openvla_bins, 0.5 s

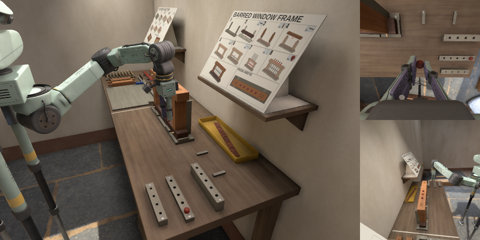R -47 -21 868, 7 87 49, 38 43 -82, 17. Base. Camera 622, 0 -88 -48

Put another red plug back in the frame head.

111 46 178 131 130 125 23 128 128 128
